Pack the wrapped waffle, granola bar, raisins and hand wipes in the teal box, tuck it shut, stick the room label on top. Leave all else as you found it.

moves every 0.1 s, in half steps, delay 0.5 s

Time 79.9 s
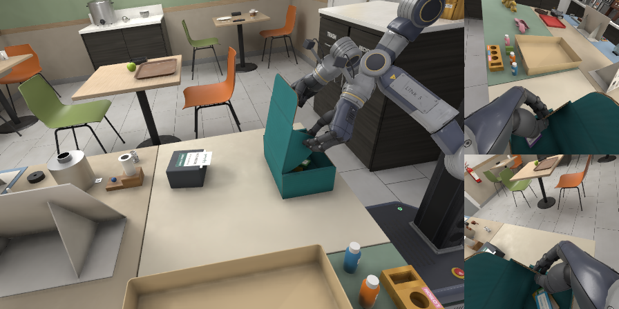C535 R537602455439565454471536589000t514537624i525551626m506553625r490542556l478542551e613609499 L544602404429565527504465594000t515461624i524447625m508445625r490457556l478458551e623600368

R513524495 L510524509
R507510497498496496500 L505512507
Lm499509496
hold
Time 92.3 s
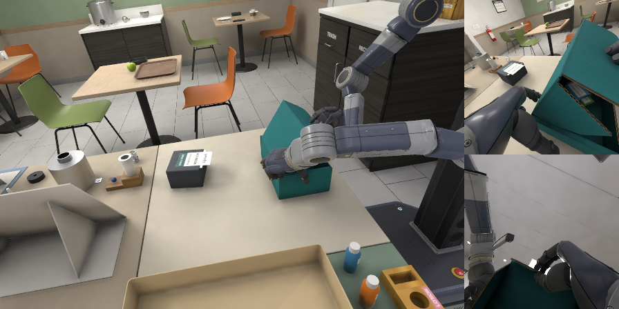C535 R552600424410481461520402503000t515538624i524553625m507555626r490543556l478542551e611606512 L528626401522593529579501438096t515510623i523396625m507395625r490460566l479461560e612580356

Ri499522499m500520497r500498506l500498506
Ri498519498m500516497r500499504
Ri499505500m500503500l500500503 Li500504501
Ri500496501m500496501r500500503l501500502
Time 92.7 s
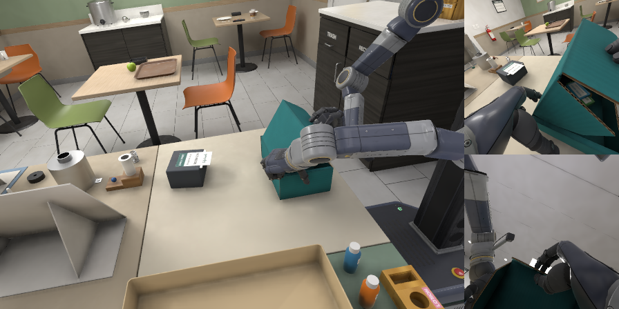C535 R551600423410481461519402503007t515536624i524557625m506559627r490543556l478542551e611606512 L528626401522593529579501438096t515510623i525397625m507395625r490460566l479461560e613580356

Ri501492502m500492502r500500502 Li499504501
R508500503i501493501m500493501r500500502 Li499504501
R514500503i500494500m500494500r500500502l500500501 Li499505501
R524498505i500495500m500495500
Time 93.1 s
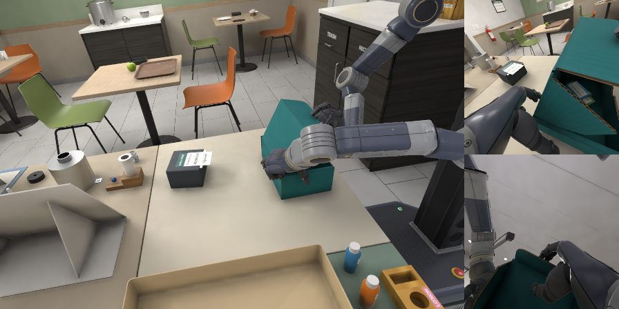C535 R551600423410482461519402503050t515517624i523582624m506582624r490541562l478539557e611606512 L529626401522593528578501438096t515510623i525399626m507395625r490460566l479461560e613580356

R535494505501500497500i500496500
R542488506501500493500 Li500504501
R546480507501500487500 Li500504501
R545464509499498481500i499500500m500501500
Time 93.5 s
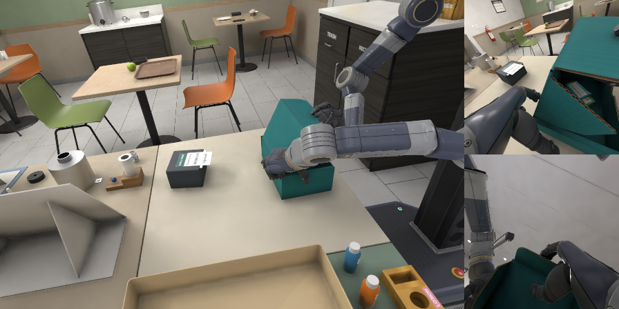C535 R552600424410482461519402503048t515516624i524579626m506579626r490541564l479539559e611606512 L529626401522593529578501438096t515510623i524400626m507395625r490460566l479461560e613580356

R540446512497496477500m500502500 Li500502500
R529426512494496476500i500502500e525500533 Li500501500
R518410512489496474500i500502500
R499402513487496475500 Li500502500
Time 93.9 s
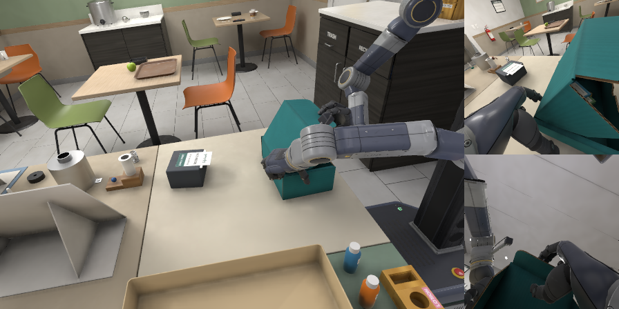C535 R558599425409485461516401502044t515516624i524575626m506575626r490541566l478539559e615607516 L529626401522593528578501438096t515510623i523403627m507395625r490460566l479461560e613580356

R478398516486494478500i500501500 Li500501500
R458404518486494482500 Li500501501
R439412519489496485500 Li500501501
R417428519492496486500 Li500494499
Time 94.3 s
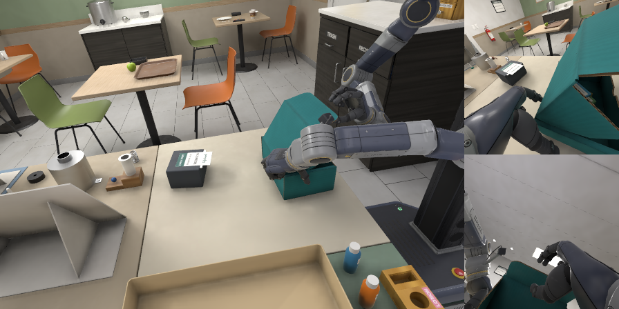C535 R566589426409499459499400504044t515516624i523575626m506576626r490541566l478539559e621608524 L529626401522593528578501438095t515510623i523406627m507395625r490460566l479461560e613580356

R400442520496496486500e439470493 Li501491498
R389456520500498485500e422452505 Li501491497
R387466519504500483500e420442510
R402478515509500479500e427436511
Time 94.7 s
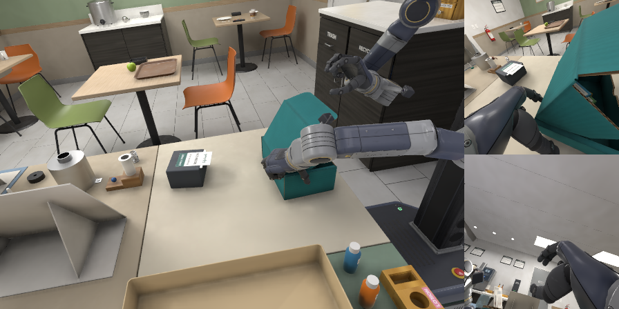C535 R561568429411511455481403513045t515516624i523577626m506577626r490541566l479539559e623609524 L529626401522593528578501438095t515510623i523406627m507395625r490460566l479461560e613580356

R422488511513500473500e434432513 Li500496499
R450498506516502465500e437428511
R474508500518504460500e442424507
R498520494522504454500e446422501
